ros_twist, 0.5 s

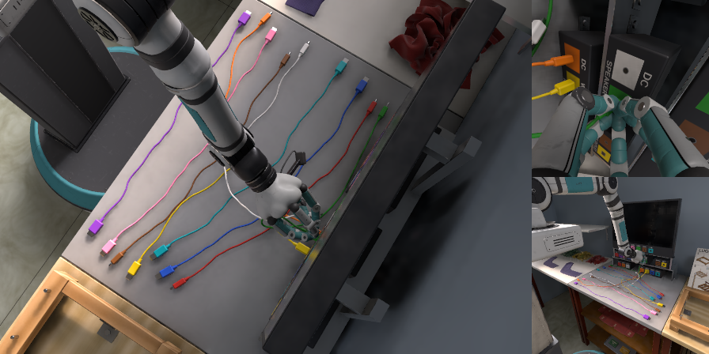R 757 -73 144, 84 -17 -51, 29 -66 69, 4, tips 0 -17 145, 3 -5 142, 5 6 144, -5 3 144, -16 -1 145. Base. Camera 748 -245 1274, -11 19 -98, 85 53 1

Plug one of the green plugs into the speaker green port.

twist: {linear: {x: 0.015, y: 0.003, z: -0.001}, angular: {x: 0.00, y: 0.00, z: 0.00}}
gripper: {position: 0.009}
thumb: {thumb_x: 0.000, thumb_y: 0.000, thumb_z: 0.000}
index: {index_x: 0.000, index_y: 0.000, index_z: 0.000}
middle: {middle_x: 0.000, middle_y: 0.000, middle_z: 0.000}
ring: {ring_x: 0.000, ring_y: 0.000, ring_z: 0.000}
little: {little_x: 0.000, little_y: 0.000, little_z: 0.000}
cmd_vel: {linear: {x: 0.000, y: 0.000}, angular: {z: 0.000}}
